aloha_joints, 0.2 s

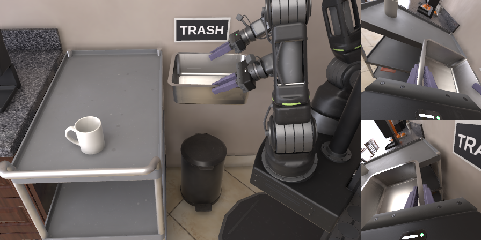R joints -49 30 -68 123 95 52 57, 579 -136 920, 61 57 -55, 63 -77 -11, 17. L joints -52 27 5 135 102 -73 158, 417 48 919, 72 43 -55, 62 -75 22, 17. Torso joints 474. Camera -141 852 1573, 52 -57 -64, -74 -68 0
[-0.915, 0.473, 0.087, 2.354, 1.783, -1.282, 2.762, 0.15, -0.856, 0.532, -1.195, 2.148, 1.663, 0.902, 0.992, 0.15, 0.474]

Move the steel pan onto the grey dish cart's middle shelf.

[-0.918, 0.462, 0.092, 2.352, 1.787, -1.294, 2.752, 0.00, -0.876, 0.517, -1.213, 2.147, 1.639, 0.898, 1.011, 0.00, 0.449]
